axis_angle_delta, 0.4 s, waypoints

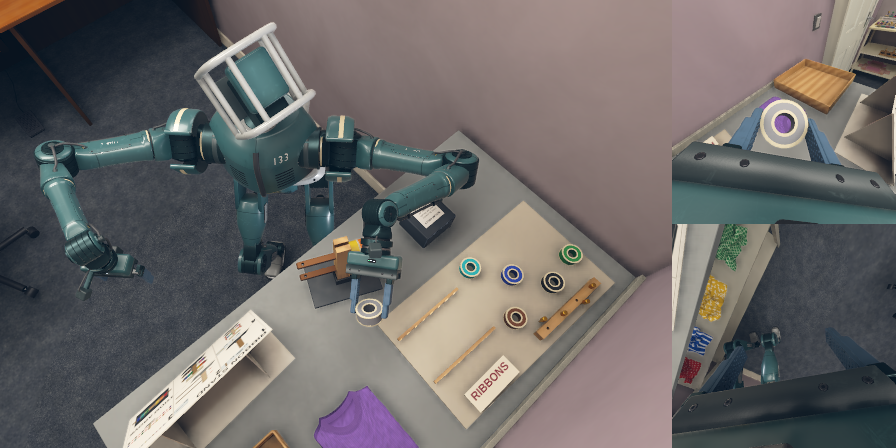R 433 -318 162, 0 0 -100, 0 -100 0, 110. L 516 305 320, 91 -5 -41, -17 -95 -25, 58. Base. Camera 747 260 1274, -41 -4 -91, -7 100 -1

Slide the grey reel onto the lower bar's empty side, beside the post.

right position: 0.0 0.0 0.0
left position: -2.7 -10.9 -5.7; rotation: 0.47 0.87 0.11 25.1; gripper: 5.1
base: 0.0 0.0 0.0
